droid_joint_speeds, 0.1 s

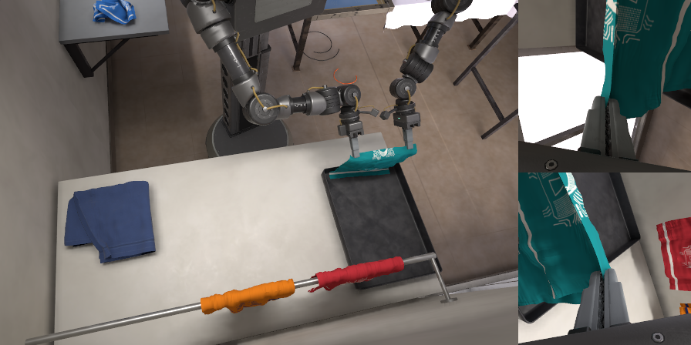R joints 54 -4 -86 80 -6 -90 20, 601 75 1037, 80 -12 -59, 54 -30 79, 2. L joints 81 44 -121 100 -3 -43 6, 658 275 1036, 80 -12 -59, -54 30 -79, 2. Torso joints 925. Base. Camera 890 -547 2089, -33 24 -91, 46 88 7

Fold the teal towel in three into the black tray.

[0.03, -0.04, -0.02, 0.23, -0.01, -0.31, 0.00, 0.97, 0.08, 0.18, 0.00, 0.34, 0.02, -0.18, -0.10, 1.00, 0.001, 0.000, 0.000, 0.00]
